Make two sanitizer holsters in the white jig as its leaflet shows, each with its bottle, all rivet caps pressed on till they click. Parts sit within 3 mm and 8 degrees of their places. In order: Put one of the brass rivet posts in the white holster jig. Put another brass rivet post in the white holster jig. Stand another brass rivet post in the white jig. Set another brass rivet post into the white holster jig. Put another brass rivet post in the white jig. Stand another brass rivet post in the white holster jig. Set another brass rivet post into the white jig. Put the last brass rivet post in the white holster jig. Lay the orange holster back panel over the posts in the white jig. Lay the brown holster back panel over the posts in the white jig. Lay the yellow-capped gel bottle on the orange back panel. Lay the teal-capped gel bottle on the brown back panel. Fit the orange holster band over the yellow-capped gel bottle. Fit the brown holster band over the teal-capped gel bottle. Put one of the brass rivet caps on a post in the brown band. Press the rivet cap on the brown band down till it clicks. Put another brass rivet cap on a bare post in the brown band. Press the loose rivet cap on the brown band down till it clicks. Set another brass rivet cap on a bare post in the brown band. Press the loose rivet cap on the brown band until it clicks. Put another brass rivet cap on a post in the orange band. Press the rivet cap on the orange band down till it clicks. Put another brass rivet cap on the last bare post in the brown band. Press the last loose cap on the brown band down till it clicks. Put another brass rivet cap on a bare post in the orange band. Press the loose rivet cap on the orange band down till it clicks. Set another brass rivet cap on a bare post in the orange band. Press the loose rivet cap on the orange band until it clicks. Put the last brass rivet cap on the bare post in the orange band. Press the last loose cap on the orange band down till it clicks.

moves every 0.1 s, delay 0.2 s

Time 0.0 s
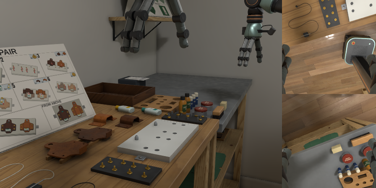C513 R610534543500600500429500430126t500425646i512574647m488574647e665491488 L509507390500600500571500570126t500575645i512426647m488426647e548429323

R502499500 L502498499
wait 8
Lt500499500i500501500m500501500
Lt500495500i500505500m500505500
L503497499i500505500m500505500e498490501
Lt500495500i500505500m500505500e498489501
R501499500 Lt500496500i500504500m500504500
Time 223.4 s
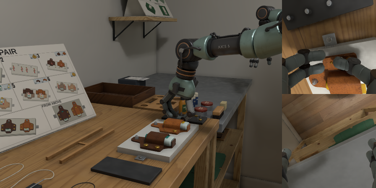C513 R646544608500600500423500437126t500425646i512574647m488574647e695501548 L528574483484598515570522432013t500516632i512487631m488486630e593501420

L519488506498511499500t500497495
L527495513495523497500
L533498519492533495500
L535499522490538495500
L534501520489538496500
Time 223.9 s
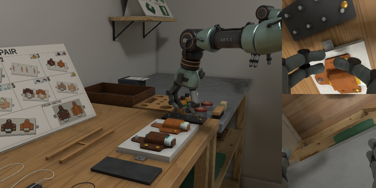C513 R646543608500600500423500437126t500425646i512574647m488574647e695501548 L534568485488598515558519421012t500515630i512487631m488486630e594501418

L530504516491531498500
L525508512493523499500
L515514506496513500500
L506515502498507500500
L501510500
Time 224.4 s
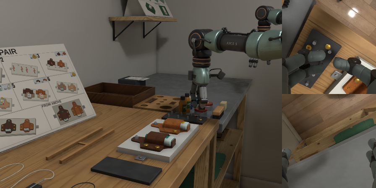C513 R646544608500600500423500437126t500425646i512574647m488574647e695501548 L550569495500600503506503400011t500515629i512487631m488486630e603508434

hold
hold
hold
L502502499
L503506499
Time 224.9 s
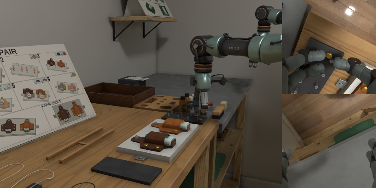C513 R646544608500600500423500437126t500425646i512574647m488574647e695501548 L552574496500600500496500400011t500515629i512487631m488486630e605508437

L502508499
L501507499
L501506500
L501505500
L501504500
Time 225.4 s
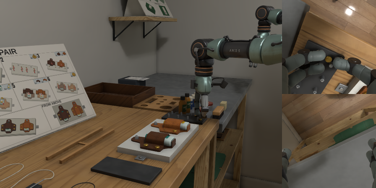C513 R646544608500600500423500437126t500425646i512574647m488574647e695501548 L553577495500600500497500400011t500515629i512487631m488486630e606509437

L501503499
L501502499
hold
hold
hold
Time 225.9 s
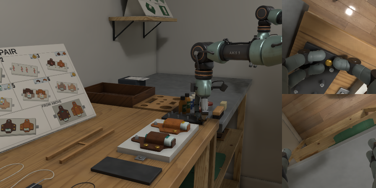C513 R646544608500600500423500437126t500425646i512574647m488574647e695501548 L553580495500600500497500400011t500515629i512487631m488486630e606509438

Lt500496500i500505500m500505500
hold
Lt500496500i500505500m500505500
Lt500496500i500505500m500505500
Lt500501500i500502500m500501500
Lt500499498i500501499m500502498
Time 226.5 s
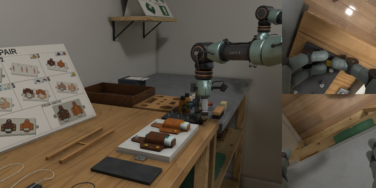C513 R646544608500600500423500437126t500425646i512574647m488574647e695501548 L553580495500600500497500400004t500512630i512491631m488489631e606509438

L501499500
L501497500t500497498i500501499m500503498
L501491500t500497499m500503499
L501484499
L499478498500498500500
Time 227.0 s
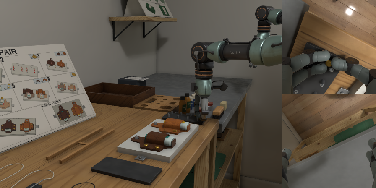C513 R646544608500600500423500437126t500425646i512574647m488574647e695501548 L553579496500600500497500400003t500512629i512494630m488490631e606509438

L495477496500494500500
L489480493500487500500
L482485490500478500500
L476491487500470500500
L474496485500465500500
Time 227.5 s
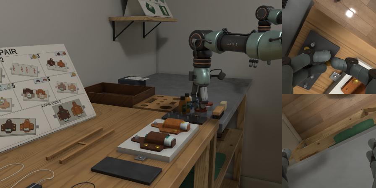C513 R646544608500600500423500437126t500425646i512574647m488574647e695501548 L550570494500600500506500400003t500511630i512494630m488489631e603508434

L473498485500463500500
L473499485500462500500
L473500484500462500500
L472501484500464501500
L477504487500473501500
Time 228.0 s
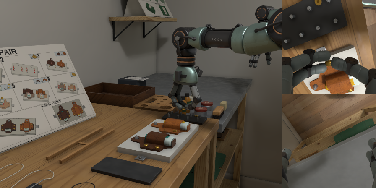C513 R646544608500600500423500437126t500425646i512574647m488574647e695501548 L535568486501600500569499428003t500511630i512494630m488489631e592502431

L486509492500484500500
L495509496500493500500
hold
L501499499500500501500
Lt500498499m500505497
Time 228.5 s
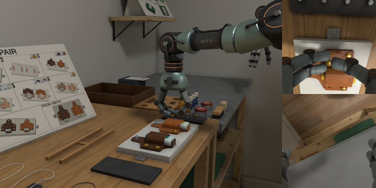C513 R646544608500600500423500437126t500425646i512574647m488574647e695501548 L526572481501600500590499456003t500511630i512494630m488489631e586499431

hold
L503502500
L506506500
L507508500
L504506500
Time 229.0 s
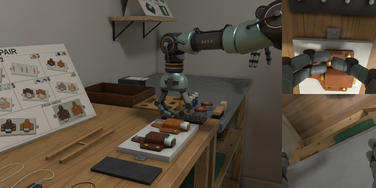C513 R646544608500600500423500437126t500425646i512574647m488574647e695501548 L526572481500600500590500456003t500511630i512494630m488489631e587499431

L502505499
L501503499
L501502499
L501501500
L501501500
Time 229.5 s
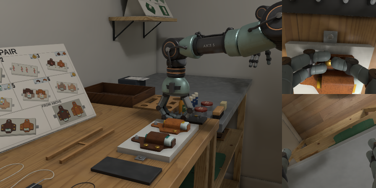C513 R646544608500600500423500437126t500425646i512574647m488574647e695501548 L527576481500600500590500456003t500511630i512494630m488489631e588500432

hold
hold
Lt500499500m500502499
Lt500500501m500501500
Lt500502500i500498500m500498500
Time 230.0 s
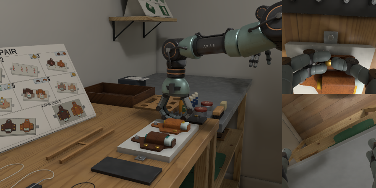C513 R646544608500600500423500437126t500425646i512574647m488574647e695501548 L527576481500600500590500456003t500512630i512494630m488489631e588500432

Lt500503500i500497500m500497500
Lt500504500i500496500m500495500
Lt500502500i500494501m500497500
Lm500499500
hold
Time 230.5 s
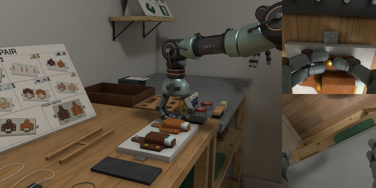C513 R646544608500600500423500437126t500425646i512574647m488574647e695501548 L527576481500600500590500456009t500515630i512491630m488486631e588500432

L501496499
L501492499
L497490501502500503500
L490492503505500509500
L484494504507500514500i500499500
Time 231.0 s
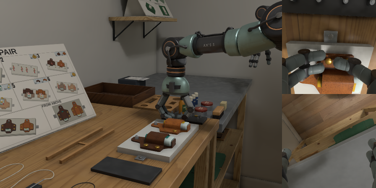C513 R646544608500600500423500437126t500425646i512574647m488574647e695501548 L527575481500600500590500456012t500515630i512487631m488486631e588500432

L483496505507500515500
L487499504506500512500
L494504502
L499508501
L500512500
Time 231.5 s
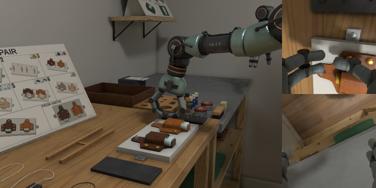C513 R646544608500600500423500437126t500425646i512574647m488574647e695501548 L519573484479597510587524457012t500515630i512486631m488486631e590500426

L501515499
L501520499
L500521498
L500520497t500505505
Lt500507506
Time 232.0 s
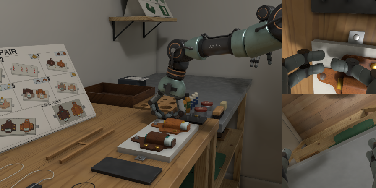C513 R647544608500600500423500437126t500425646i512574647m488574647e695501548 L519575485479597510587524457008t500510625i512486631m488486631e590501429

Lt500509507
Lt500510508
L502513496t500510508
L503503496t500511509
L504492496t500511508
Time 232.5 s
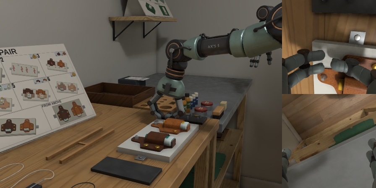C513 R647544608500600500423500437126t500425646i512574647m488574647e695501548 L518575485480597510587522457008t500511626i512486631m488486631e589501430

L505482496t500510506
L504477497t500505502
L503480498t500496497
L502485500t500493495
L501486500
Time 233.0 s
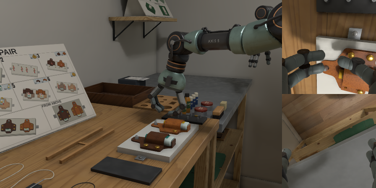C513 R645544608500600500423500437126t500425646i512574647m488574647e695501548 L519570484479597510587523457019t500522635i512486631m488486631e589500424

L500489500
L501494500
hold
hold
hold
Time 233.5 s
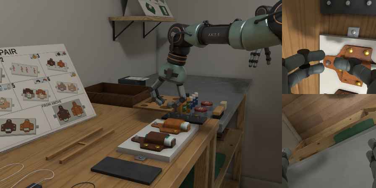C513 R646544608500600500423500437126t500425646i512574647m488574647e695501548 L519564484479597511587524457013t500516630i512486631m488486631e588498422

B503501495
B511505482
B520510469
B522511465
B516508475
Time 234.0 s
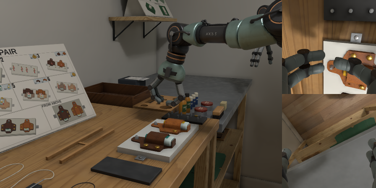C513 R649543610500600500420500439126t500425646i512574647m488574647e695501548 L518563490478597512586525454013t500516630i512486631m488486631e586498425

hold
hold
hold
hold
hold
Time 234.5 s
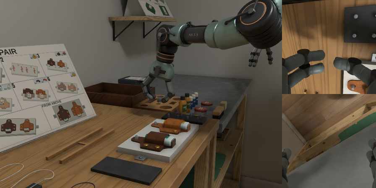C513 R650544616501600500417500444126t500425646i512574647m488574647e695502550 L512564504480597512583523449013t500516630i512486631m488486631e576498435

hold
hold
hold
hold
hold
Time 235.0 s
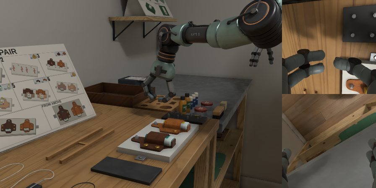C513 R650544616500600500417500444126t500425646i512574647m488574647e695501551 L513564504480597512583524449013t500516630i512486631m488486631e576498435

L510499500500506499500
L519501502499514498500
L527502502497524497500
L531502501495531496500
L531502501495535496500
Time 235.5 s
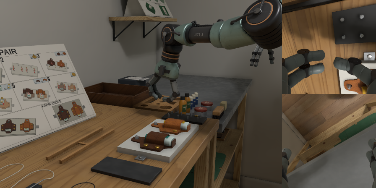C513 R651544615500600500417500444126t500425646i512574647m488574647e695501550 L517564504482597514578523441013t500516630i512486631m488486631e578499434

L531502502495536497500
R501499500 L529502502494536498500
L529502502494537498500
L529502502494536499500
L530504502493535500500
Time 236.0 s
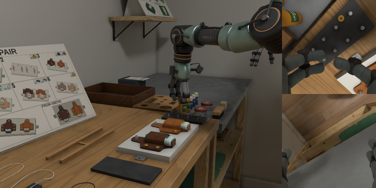C513 R651544615500600500417500444126t500425646i512574647m488574647e695501551 L533566505496599511528512405013t500516630i512486631m488486631e583502434

L528507502494529501500
L523511501496523501500
L514514500498514500500
L506516500499507500500
L501510500
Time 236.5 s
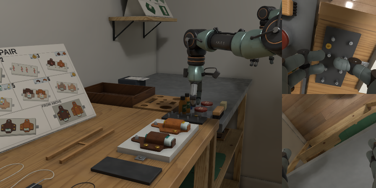C513 R651544615500600500417500444126t500425646i512574647m488574647e695501551 L548570506500600501470501405013t500516630i512486631m488486631e593507439

L500503499
R501499499 L501499499500500500500
hold
L501499499
L500503500
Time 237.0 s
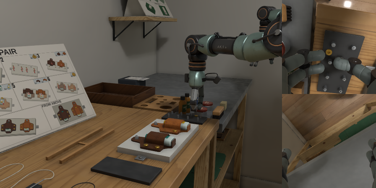C513 R651544615500600500417500444126t500425646i512574647m488574647e695501551 L549574506500600500466500406013t500516630i512486631m488486631e595508441

L499506500
L500506500
L500505500
L501505500
L501505500
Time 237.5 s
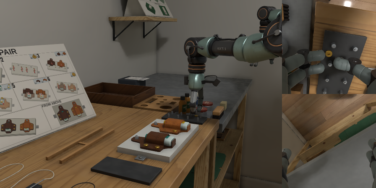C513 R651544615500600500417500444126t500425646i512574647m488574647e695501551 L548576506500600500466500406013t500516630i512486631m488486631e595508442

L501504500
L500504499
hold
hold
hold
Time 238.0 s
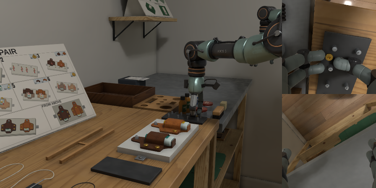C513 R651544615500600500417500444126t500425646i512574647m488574647e695501551 L548580506500600500466500406013t500516630i512486631m488486631e595508443

Lt500496500i500505500m500505500
hold
Lt500496500i500505500m500505500
Lt500496500i500505500m500506500
Lt500501500i500501500m500506500
Lt500499498i500502498m500501499
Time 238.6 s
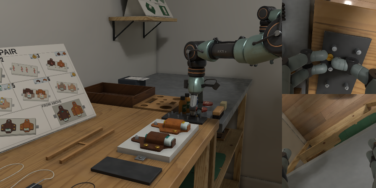C513 R651544615500600500417500444126t500425646i512574647m488574647e695501551 L548579506500600500466500406005t500512630i512490631m488491631e595508443

Lt500498498
hold
L501498499t500498499
L501497499
L501491500i500503499m500501500
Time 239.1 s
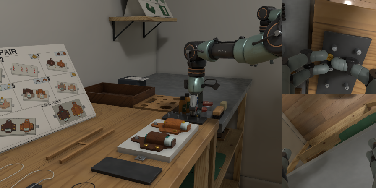C513 R651544615500600500417500444126t500425646i512574647m488574647e695501551 L548579506500600500466500406004t500512630i512490631m488492630e595508443

L501483500
L498479500500497500500
L495478500500491500500
L489480502500482500500
L482485503500472500500
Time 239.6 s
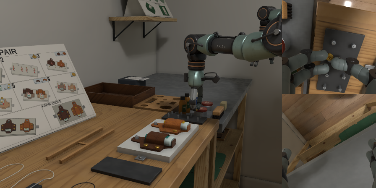C513 R651544615500600500417500444126t500425646i512574647m488574647e695501551 L548572506500600500469500405003t500512630i512490631m488493630e594508441

L479492504500466500500
L478496503500462500500
L480498503500462500500
L479498503500461500500
L479500503501461500500
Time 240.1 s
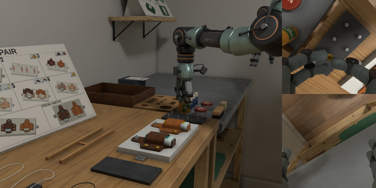C513 R651544615500600500417500444126t500425646i512574647m488574647e695501551 L539567508500600500519500402003t500512630i512490631m488493630e587505444

L479502503501461500500
L481507503500464500500
L484512503500468501500
L490517502500477501500
L496518500500488500500
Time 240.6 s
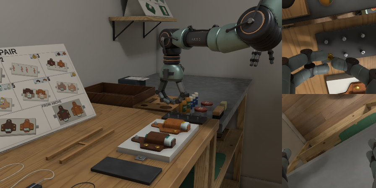C513 R651544615500600500417500444126t500425646i512574647m488574647e695501551 L526570510500600500582500442003t500512630i512490631m488493630e580502450

L500515499
hold
L502500499500500501500
L501499499
hold
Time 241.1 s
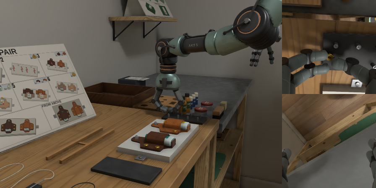C513 R651544615500600500417500444126t500425646i512574647m488574647e695501551 L524577510500600500590500456003t500512630i512490631m488493630e579501455

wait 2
L501502500
L501504500
L501505500
L501503500
L501501500
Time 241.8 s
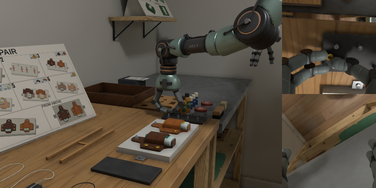C513 R651544615500600500417500444126t500425646i512574647m488574647e695501551 L524578510500600500590500457003t500512630i512490631m488493630e579502455

hold
hold
Lt500499500i500502499
Lt500501500i500501500
Lt500502500i500498500m500498500
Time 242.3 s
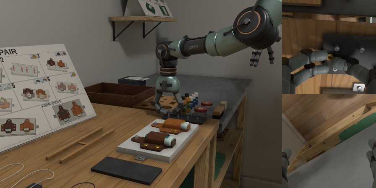C513 R651544615500600500417500444126t500425646i512574647m488574647e695501551 L524579510500600500590500457003t500512630i512490631m488493630e579502456

Lt500503500i500497500m500497500
Lt500507500i500492500m500489500
Lt500509500i500490500m500487500
hold
hold
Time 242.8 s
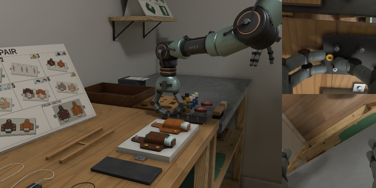C513 R651544615500600500417500444126t500425646i512574647m488574647e695501551 L524580510500600500590500457014t500517630i512485631m488487630e579502456

hold
hold
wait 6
L502499501
L502499504
L501499505
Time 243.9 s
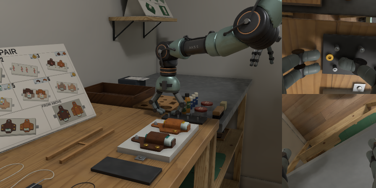C513 R651544615500600500417500444126t500425646i512574647m488574647e695501551 L524579510500600500590500457027t500523630i512479631m488479630e579502456

L498499504
L496499503
L495499502
L495498502
L495498502
